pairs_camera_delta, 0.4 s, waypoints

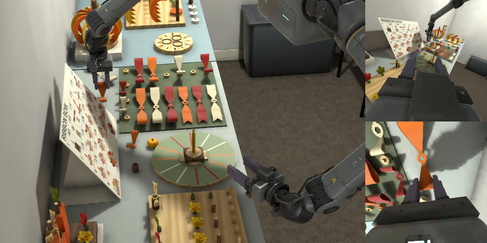R -311 -142 2208, 2 80 60, -100 7 -6, 34. L 155 122 1554, -62 -46 63, 78 -38 50, 49. Base. Camera 1255, -2 -80 -60

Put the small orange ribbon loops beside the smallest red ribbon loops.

R: position x=+0 y=+15 z=+11 rotation rx=+0.4 ry=-0.3 rz=-0.5 grip=-5 | L: position x=+0 y=+0 z=+0 rotation rx=+0.0 ry=+0.1 rz=+0.1 | base forward=+0 left=+0 turn_left=+0.0
